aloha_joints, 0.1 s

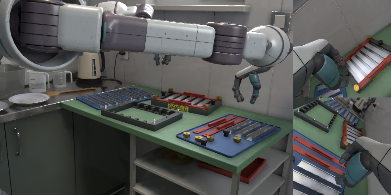R joints 111 37 -88 44 121 -81 -86, 895 -350 125, 0 -6 -100, 2 100 -6, 36, tips 22 28 153, 30 85 155, 6 84 155. L joints 115 37 -84 95 58 -75 60, 851 97 231, -3 0 -100, -100 1 3, 36, tips 22 -28 153, 30 -85 155, 6 -84 155. Torso joints 435. Base. Camera -315 -945 477, 69 67 -27, 71 -71 2
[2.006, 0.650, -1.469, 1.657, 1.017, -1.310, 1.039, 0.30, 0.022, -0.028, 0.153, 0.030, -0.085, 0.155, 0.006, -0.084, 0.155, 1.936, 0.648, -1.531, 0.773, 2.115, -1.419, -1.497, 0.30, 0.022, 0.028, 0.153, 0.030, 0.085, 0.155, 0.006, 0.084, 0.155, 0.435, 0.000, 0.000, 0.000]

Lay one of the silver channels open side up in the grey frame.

[1.982, 0.702, -1.470, 1.652, 1.013, -1.264, 0.993, 0.15, 0.022, -0.038, 0.153, 0.030, -0.074, 0.155, 0.006, -0.073, 0.155, 1.929, 0.649, -1.528, 0.775, 2.112, -1.412, -1.500, 0.15, 0.022, 0.038, 0.153, 0.030, 0.074, 0.155, 0.006, 0.073, 0.155, 0.434, 0.000, 0.000, 0.000]
